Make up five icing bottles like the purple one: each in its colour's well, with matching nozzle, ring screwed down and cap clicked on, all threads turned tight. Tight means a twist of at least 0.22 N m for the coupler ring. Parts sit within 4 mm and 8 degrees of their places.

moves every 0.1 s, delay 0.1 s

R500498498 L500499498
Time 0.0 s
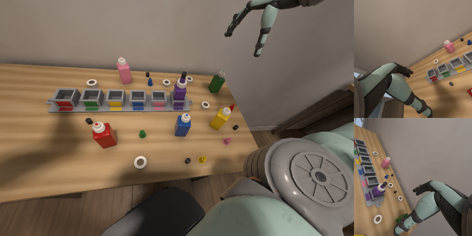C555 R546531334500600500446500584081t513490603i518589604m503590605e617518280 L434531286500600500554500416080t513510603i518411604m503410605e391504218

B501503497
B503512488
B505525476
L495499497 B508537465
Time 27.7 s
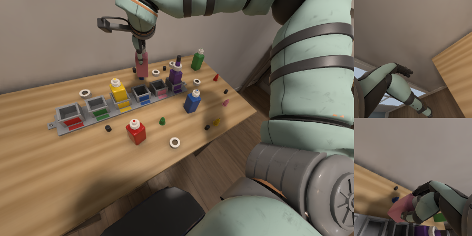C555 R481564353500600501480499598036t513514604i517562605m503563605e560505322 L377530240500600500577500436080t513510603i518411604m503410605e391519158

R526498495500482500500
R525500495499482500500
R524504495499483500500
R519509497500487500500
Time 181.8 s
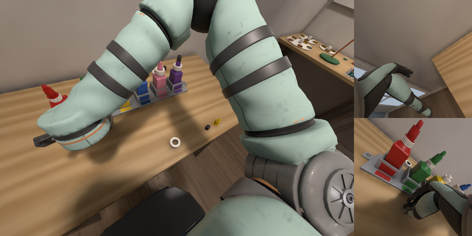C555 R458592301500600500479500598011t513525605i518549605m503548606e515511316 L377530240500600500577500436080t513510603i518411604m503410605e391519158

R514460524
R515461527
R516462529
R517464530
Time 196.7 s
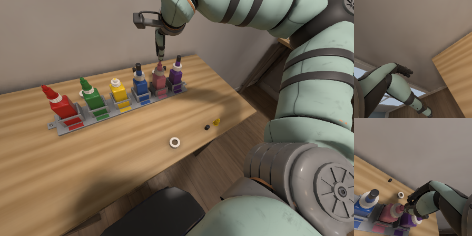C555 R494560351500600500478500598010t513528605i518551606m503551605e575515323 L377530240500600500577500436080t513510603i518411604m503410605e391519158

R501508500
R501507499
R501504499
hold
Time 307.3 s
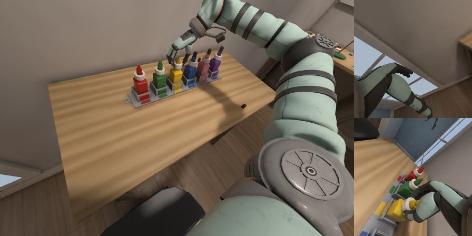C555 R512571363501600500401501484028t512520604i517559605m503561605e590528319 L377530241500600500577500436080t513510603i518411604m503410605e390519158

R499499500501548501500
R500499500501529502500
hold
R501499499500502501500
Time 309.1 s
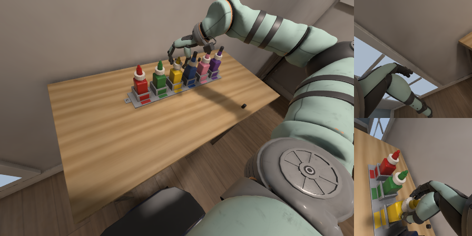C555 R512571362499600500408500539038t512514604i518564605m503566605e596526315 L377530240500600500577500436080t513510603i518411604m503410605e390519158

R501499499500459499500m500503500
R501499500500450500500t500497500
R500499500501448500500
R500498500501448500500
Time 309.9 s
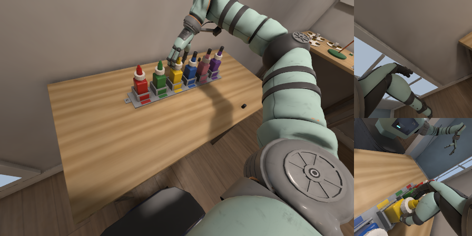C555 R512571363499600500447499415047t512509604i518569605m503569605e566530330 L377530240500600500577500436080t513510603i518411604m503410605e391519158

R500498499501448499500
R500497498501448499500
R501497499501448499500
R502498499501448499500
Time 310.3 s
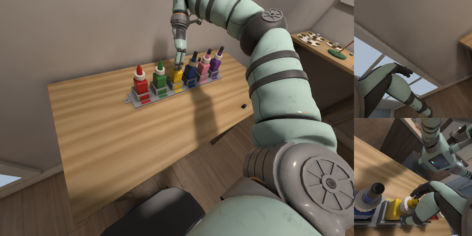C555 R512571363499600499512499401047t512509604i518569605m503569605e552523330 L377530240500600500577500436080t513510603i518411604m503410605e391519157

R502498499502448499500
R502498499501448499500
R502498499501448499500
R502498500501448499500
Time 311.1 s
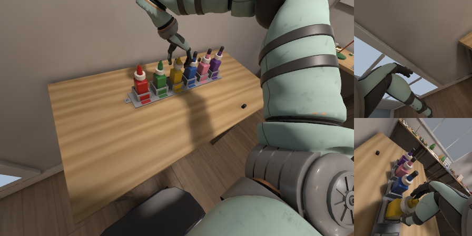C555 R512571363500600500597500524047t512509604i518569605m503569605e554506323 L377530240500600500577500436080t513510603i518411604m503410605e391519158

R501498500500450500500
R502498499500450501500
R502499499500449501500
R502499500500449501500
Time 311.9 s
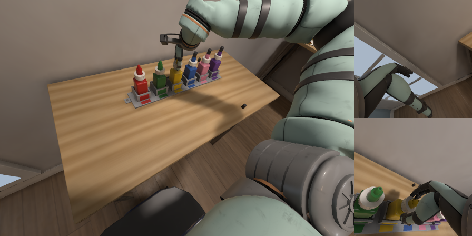C555 R512571363501600500475500597041t513513604i518567605m503567605e589514315 L377530240500600500577500436080t513510603i518411604m503410605e391519158

R502498501500453501500t500499500i500499500m500499500
R501498501500472501500
R501498501500491501500i500501500
R501498500499499501500
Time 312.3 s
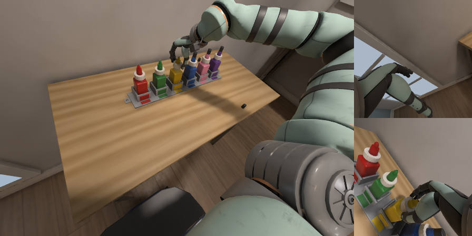C555 R512571363500600501428500570040t512513604i518565605m503566605e594517312 L377530240500600500577500436080t513510603i518411604m503410605e390519158

Rt500503500i500498500m500497500
Rt500509500i500492500m500495500
Rt500510500i500490500m500495500
Rt500504500i500496500m500495500
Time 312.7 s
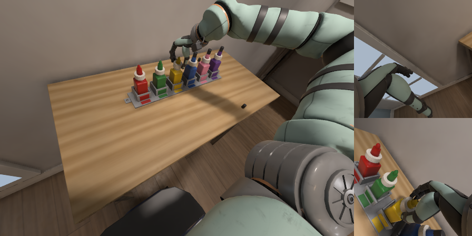C555 R512570363500600500428500570032t512517604i518562605m503562605e594517312 L377530240500600500577500436080t513510603i518411604m503410605e390519158

Rt500498500i500502500m500495500
Rt501504499i500497499m500499499
Rt501512498i500492499m500498499
Rt501516496i499490498m500497498
R500499499500503500500t501514497m500496499
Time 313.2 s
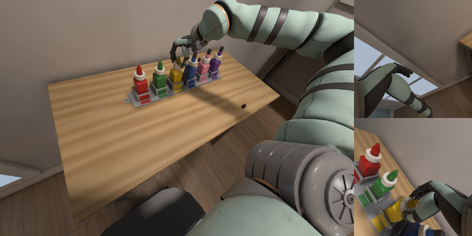C555 R512570363500600500428500570030t512518604i518561605m503560605e594517312 L377530240500600500577500436080t513510603i518411604m503410605e390519158

R500500499500522500500
R500500499500541499500
R500499499500550500500t502514497i500490498m500495499e474485511
R500499499500552500500t503516496i500488497
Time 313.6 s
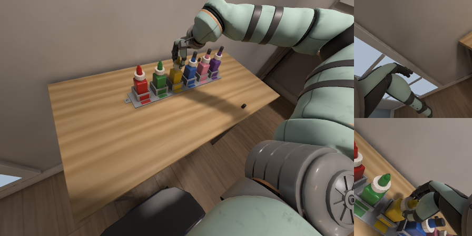C555 R512571363500600499471501596029t511519604i518561605m503560605e588514315 L377531241500600500577500436080t513510603i518411604m503410605e390519158

R501499499500553500500t503518495i500487497m501494498
R501499499501553499500t503519495
R500499499501552499500t503519495
R500499499500552500500
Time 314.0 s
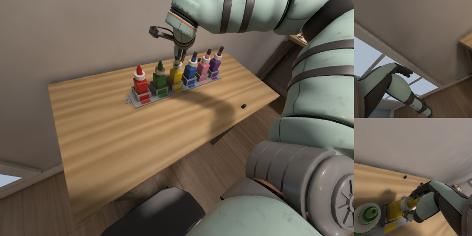C555 R512571363500600500549500587029t511519604i519560605m504560605e570507321 L377531241500600500577500436080t513510603i518411604m503410605e391519158

R501499499500552500500
R501499499500552499500
R501499500500552499500
R501499500500552500500
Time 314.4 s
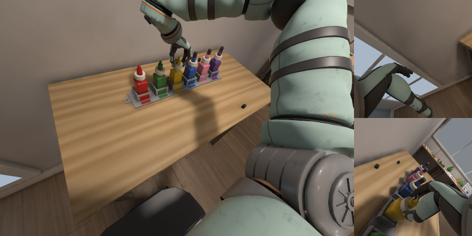C555 R512571363500600500593500536029t511519604i519560605m504560605e557507323 L377531240500600500577500436080t513510603i518411604m503410605e391519158

R501499499500551500500
R501499499500551500500
R501499499500551500500t504519495
R501499499500550500500
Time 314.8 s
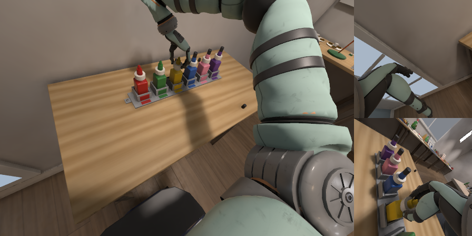C555 R512571363500600500586500449029t512519604i519560605m504560605e544512326 L377531240500600500577500436080t513510603i518411604m503410605e391519158

R501499499500550500500
R502499499500550500500
R502500499500551501500
R502500499500551501500
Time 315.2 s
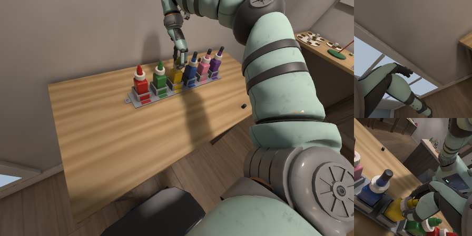C555 R512571363500600500535500406029t512519604i519560605m504560605e545518328 L377531240500600500577500436080t513510603i518411604m503410605e391519157

R502500499500551500500
R502500499500551500500
R502500499500552500500
R502499499500552500500
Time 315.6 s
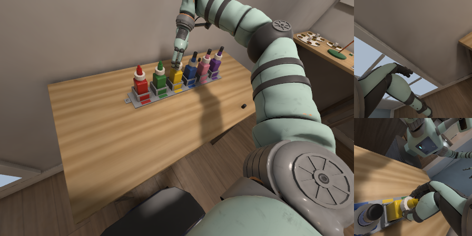C555 R512571363501600500450500413029t512519604i519560605m504560605e567530329 L377531240500600500577500436080t513510603i518411604m503410605e391519158

R501499499501552501500
R501499499501552501500
R501499498500552501500
R500499498500552501500
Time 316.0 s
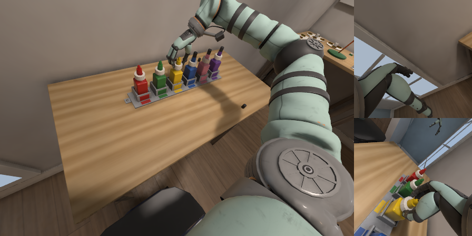C555 R512571363501600499403501475029t512519604i519560605m504560605e587531322 L377530240500600500577500436080t513510603i518411604m503410605e391519158

R500499498501551500500
R500499498501547500500
R500499498501529501500
hold
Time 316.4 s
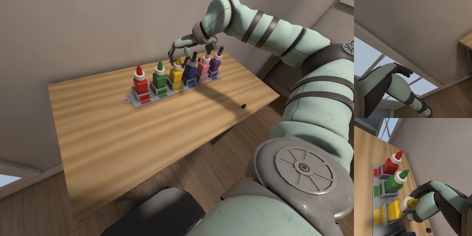C555 R512571363500600499408500538029t512519604i519560605m504560605e595528316 L377531241500600500577500436080t513510603i518411604m503410605e390519158

R500499499501501501500
Rt504519495
hold
hold
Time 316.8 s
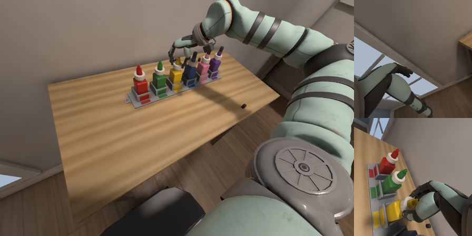C555 R512572363499600500408499539029t513519604i519560605m504560605e596527315 L377531241500600500577500436080t513510603i518411604m503410605e390519158

hold
hold
R500499498500500499500
hold
hold
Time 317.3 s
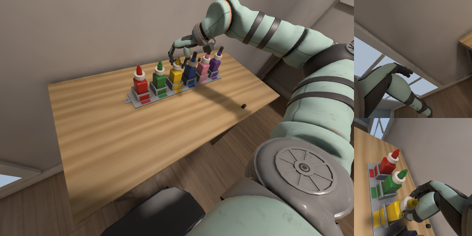C555 R512571363500600500408500539029t513519604i519560605m504560605e595527315 L377531241500600500577500436080t513510603i518411604m503410605e390519158

hold
Rt502510498i499493499m500497500
Rt500499500i500499500m500499500
Ri500501500m500501500
Rt500499500i500502500m500502500
Rt500499500i500502500m500503500
Rt500498500i500503500m500503500
Rt500497500
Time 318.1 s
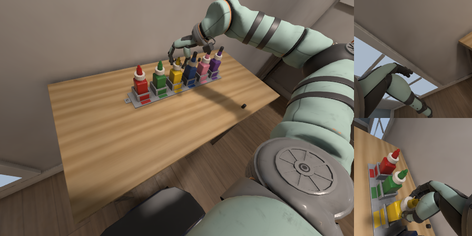C555 R512572363500600500408500539034t512516604i518563605m504563605e595527315 L377531241500600500577500436080t513510603i518411604m503410605e390519158

Ri500501500
Rm500501500
hold
R500499499500488500500t500496500i499504500m500505500
R501499499500468500500
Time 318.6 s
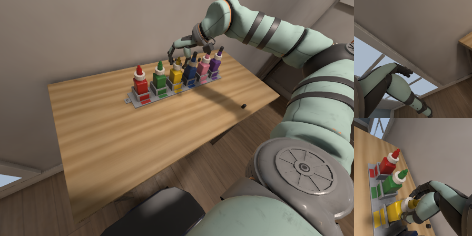C555 R512572363500600500407500537038t512514604i519565605m504565605e595528316 L377531241500600500577500436080t513510603i518411604m503410605e390519158

R501499500500454500500
R500498500500449500500i500502500
R500498500500448500500
R500499499500448500500
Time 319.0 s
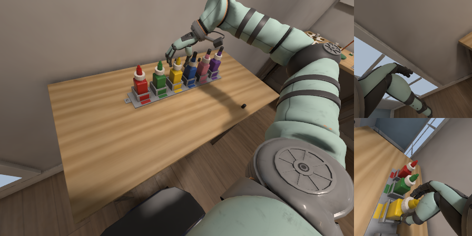C555 R512572363501600500405500469046t512510604i518569605m504569605e584532324 L377530241500600500577500436080t513510603i518411604m503410605e390519158

R500499499501448500500
R500498499501448500500
R500498499500448499500
R500498499501448499500
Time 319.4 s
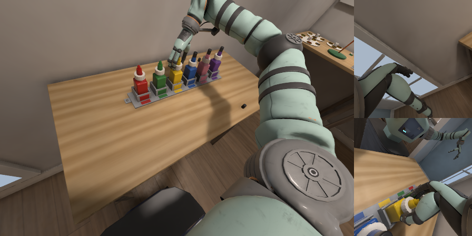C555 R512572363499600500446499416046t512510604i518569605m504569605e569532329 L377530240500600500577500436080t513510603i518411604m503410605e391519158

R500498499501448499500
R500498498501448499500
R501497499501448499500
R502498499501448499500
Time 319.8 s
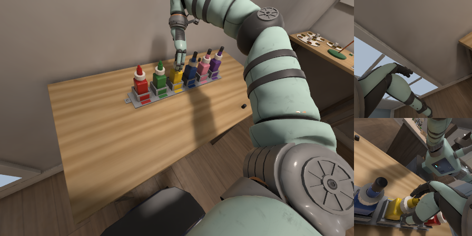C555 R512572363499600499522499403046t512510604i518569605m504569605e550523330 L377531240500600500577500436080t513510603i518411604m503410605e391519157

R502498499502448499500
R502498499501448499500
R502499499501449499500
R502499499501449500500
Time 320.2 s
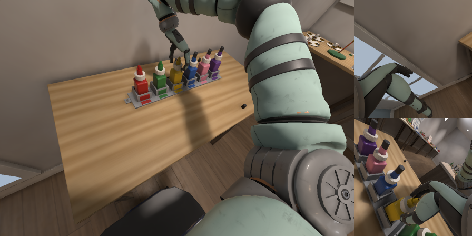C555 R512572363500600500590500456046t512510604i518569605m504569605e545512326 L377531240500600500577500436080t513510603i518411604m503410605e391519158

R501498499500449500500
R501498499500449500500
R501499500500449500500
R501499500500450500500
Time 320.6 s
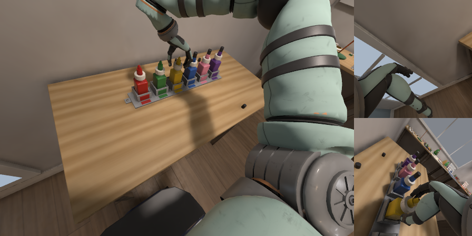C555 R512572363500600500597500524046t512510604i518569605m504569605e552507324 L377531240500600500577500436080t513510603i518411604m503410605e391519158

R501498499500450501500
R502498499500449501500
R502499499500449500500
R501499499500450500500
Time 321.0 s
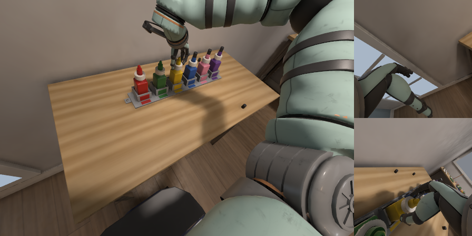C555 R512572363501600500542500591046t512510604i518569605m504569605e574508320 L377531240500600500577500436080t513510603i518411604m503410605e391519158

R501499500500450501500t500502500i500499500
R502499500499449501500t501507500i500496500m500498500
R503499500499449501500t500502500i500498500
R502499500499449501500t500505500i500497500
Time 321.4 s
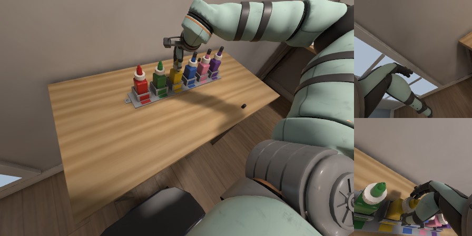C555 R512572362501600500466500594042t513513604i518567605m504568605e591515314 L377531241500600500577500436080t513510603i518411604m503410605e391519158

R501498501500461501500t500498500i500499500m500498500
R501498502500482501500
Rt500498500
hold
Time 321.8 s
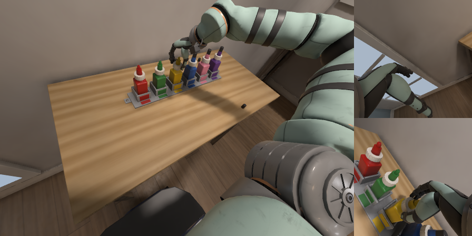C555 R512572363500600501428500569040t513513604i518566605m504566605e594517313 L377531241500600500577500436080t513510603i518411604m503410605e390519158

Rt500506500i500495500m500495500
Rt500510500m500490500
Rt500505500i500495500m500495500
Rt500499500
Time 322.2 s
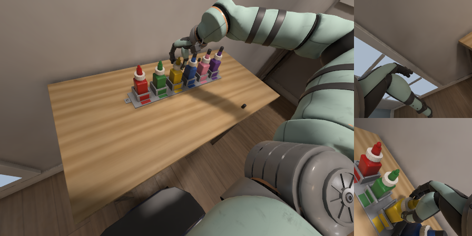C555 R512572363500600500428500569031t513518605i518562606m504561606e594517313 L377531241500600500577500436080t513510603i518411604m503410605e390519158

Rt500506499i500495499m500499499
Rt501515497i500491498m500496499
Rt502521494i499488497m500494498
Rt502516496i499490498m500495499
R501498498500512500500t501512497i499492498m500496499
